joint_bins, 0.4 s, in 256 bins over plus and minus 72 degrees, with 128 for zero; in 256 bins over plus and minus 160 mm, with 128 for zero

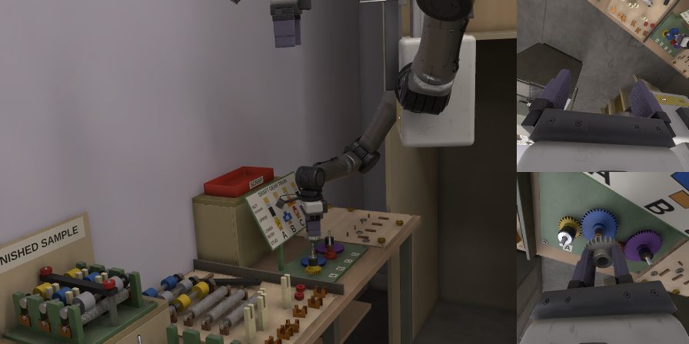R joints 26 31 -63 111 37 -94 49, 355 -116 119, 0 0 -100, 26 -97 0, 30. L joints 12 125 12 104 130 -103 19, 327 462 730, 0 0 -100, 0 -100 0, 94. Torso joints 499. Base. Camera 173 1678 756, 18 -95 -23, -98 -17 -7

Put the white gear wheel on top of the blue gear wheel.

128 125 127 124 126 130 127 0 128 128 128 128 128 128 128 255 128 128 128 128
